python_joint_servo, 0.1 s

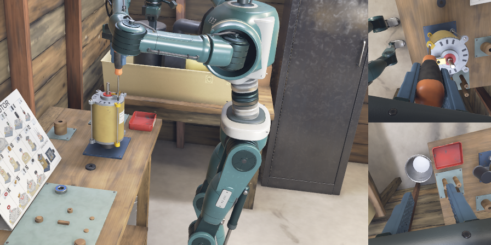R joints 118 69 -105 119 104 -96 48, 375 -305 384, -1 -1 -100, -1 100 -1, 50. L joints 98 24 -85 99 98 -97 -37, 432 52 378, 0 0 -100, 92 -39 0, 29. Torso joints 488. Base. Camera 67 1611 921, 7 -90 -43, -99 -11 7
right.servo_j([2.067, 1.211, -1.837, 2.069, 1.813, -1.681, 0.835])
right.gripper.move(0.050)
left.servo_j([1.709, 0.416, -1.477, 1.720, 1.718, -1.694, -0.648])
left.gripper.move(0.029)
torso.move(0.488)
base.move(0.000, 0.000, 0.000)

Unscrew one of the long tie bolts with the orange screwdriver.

right.servo_j([2.072, 1.210, -1.834, 2.067, 1.818, -1.687, 0.835])
left.servo_j([1.708, 0.417, -1.470, 1.724, 1.712, -1.699, -1.159])
left.gripper.move(0.001)
torso.move(0.485)
